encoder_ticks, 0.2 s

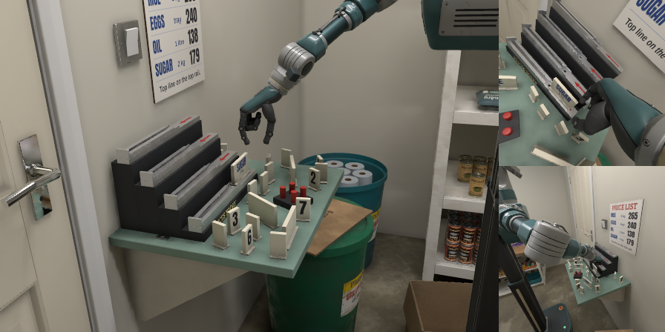R joints 64 65 -101 110 35 -30 58, 480 -193 922, -3 12 -99, 95 32 1, 20, tips 15 23 124, 15 71 125, 6 43 73, -10 40 64, -22 40 59. Torso joints 845. Base. Camera 128 951 1331, 29 -88 -37, -95 -30 -4
2778,2793,895,3296,2444,1711,2709,20,15,23,124,15,71,125,6,43,73,-10,40,64,-22,40,59,845,0,0,2048

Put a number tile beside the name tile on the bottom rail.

2892,2825,769,3269,2663,1814,2417,20,15,23,124,15,70,125,6,44,73,-10,40,66,-22,40,59,845,0,0,2048
